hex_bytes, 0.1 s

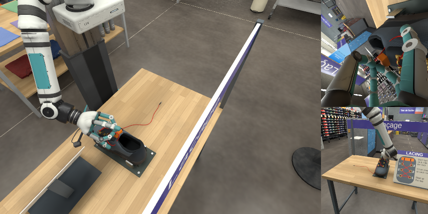R -185 652 364, 90 40 -19, 19 5 98, 1, tips 0 -8 132, 92 -30 144, 5 9 135, -6 5 132, -92 -30 144. Base. Camera 849, 0 80 61, 100 0 0

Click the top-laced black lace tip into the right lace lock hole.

7EF7FB7EC800800800ECB8007E180780080080080D8188087F28198077CC7F37E4800800800
